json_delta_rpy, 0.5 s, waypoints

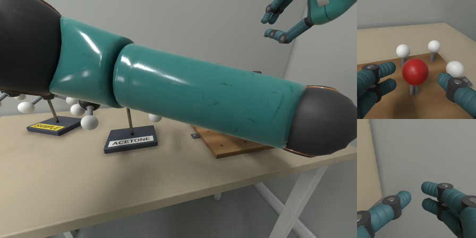R 606 -213 1109, 93 30 -23, 22 7 97, 12, tips 0 -15 145, 12 14 146, -12 14 146. L 555 -141 892, 94 -6 -33, -6 -100 0, 50, tips 0 34 145, 12 -33 146, -12 -33 146. Base. Head 2 24. Camera 198 3 1030, 91 3 -40, 4 -100 0

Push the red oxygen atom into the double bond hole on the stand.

{"right": {"position": {"x": 0.0, "y": 0.0, "z": 0.1}, "thumb": {"thumb_x": 0.0, "thumb_y": -0.3, "thumb_z": 0.1}, "index": {"index_x": 0.0, "index_y": 0.3, "index_z": 0.1}, "middle": {"middle_x": 0.0, "middle_y": 0.3, "middle_z": 0.1}}, "left": {"position": {"x": 14.2, "y": -1.2, "z": -4.6}, "rotation": {"roll": 0.0, "pitch": 0.0, "yaw": -0.1}, "grip": 0.30, "thumb": {"thumb_x": 0.0, "thumb_y": -6.5, "thumb_z": 0.1}, "index": {"index_x": 0.0, "index_y": 8.1, "index_z": 0.0}, "middle": {"middle_x": 0.0, "middle_y": 6.4, "middle_z": 0.0}}}
